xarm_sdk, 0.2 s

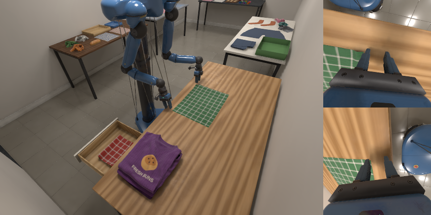R 304 -212 830, 36 -6 -93, -93 0 -37, 40. L 353 287 826, 7 0 -100, 1 100 0, 40. Base. Camera 851 -1092 1798, -42 60 -68, 84 55 -4
right.set_servo_cartesian([304.0, -212.2, 829.9, -158.5, -3.4, -91.1])
right.set_gripper_position(359)
left.set_servo_cartesian([353.5, 286.6, 826.2, 179.9, 3.9, 179.4])
left.set_gripper_position(364)
base.move(0.0, 0.0, 0.0)

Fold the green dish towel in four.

right.set_servo_cartesian([306.8, -209.5, 849.7, -160.8, -2.2, -94.4])
right.set_gripper_position(395)
left.set_servo_cartesian([356.5, 287.6, 847.1, 179.7, 3.5, 175.4])
left.set_gripper_position(400)
base.move(-0.1, 0.0, 0.0)
